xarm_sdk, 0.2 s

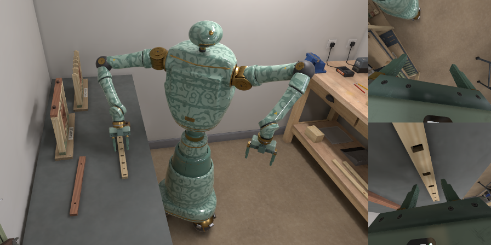R 405 -298 879, 40 29 -87, -57 82 0, 56. L 310 422 1007, 0 0 -100, 1 100 0, 110. Base. Camera 1488 399 2021, -76 -25 -60, -35 93 7
right.set_servo_cartesian([405.0, -298.3, 879.0, 179.8, 29.7, -145.0])
right.set_gripper_position(432)
left.set_servo_cartesian([310.1, 422.3, 1007.2, 179.9, 0.0, 179.7])
left.set_gripper_position(850)
base.move(0.0, 0.0, 0.0)

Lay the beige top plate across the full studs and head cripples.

right.set_servo_cartesian([404.4, -298.9, 862.6, 179.9, 29.7, -145.0])
left.set_servo_cartesian([309.8, 422.2, 1007.4, 179.9, 0.0, 179.7])
